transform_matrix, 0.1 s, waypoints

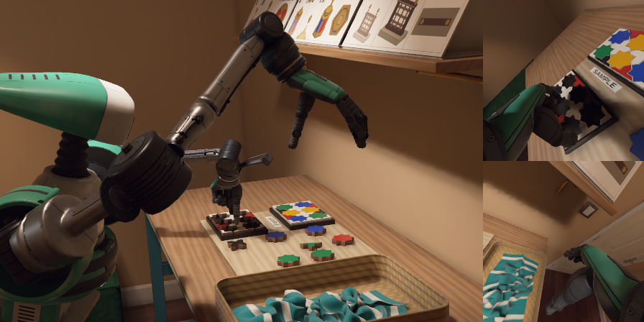R 585 -76 388, 0 0 -100, 100 0 0, 96, tips 15 -12 123, 21 106 124, 4 106 125, -13 107 122, -28 104 102. L 348 537 62, 0 0 -100, 25 -97 0, 47, tips 15 -3 124, 15 -87 122, 7 -43 74, -10 -40 66, -21 -39 60. Base. Camera 534 -1268 636, -8 97 -23, 100 7 -6
right matrix: -0.001 1.000 -0.002 0.585 1.000 0.001 -0.001 -0.076 -0.001 -0.002 -1.000 0.388; gripper: 0.096; thumb: 0.015 -0.012 0.123; index: 0.021 0.106 0.124; middle: 0.004 0.106 0.125; ring: -0.013 0.107 0.122; little: -0.028 0.104 0.102
left matrix: 0.968 0.249 -0.002 0.348 0.249 -0.968 -0.004 0.537 -0.003 0.003 -1.000 0.062; gripper: 0.047; thumb: 0.015 -0.003 0.124; index: 0.015 -0.087 0.122; middle: 0.007 -0.043 0.074; ring: -0.010 -0.040 0.066; little: -0.021 -0.039 0.060
base: 0.000 0.000 0.000

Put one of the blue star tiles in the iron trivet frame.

right matrix: 0.000 1.000 -0.001 0.585 1.000 0.000 0.000 -0.076 0.000 -0.001 -1.000 0.387
left matrix: 0.999 0.037 0.000 0.411 0.037 -0.999 -0.005 0.528 0.000 0.005 -1.000 0.064; gripper: 0.033; thumb: 0.015 -0.014 0.109; index: 0.015 -0.081 0.110
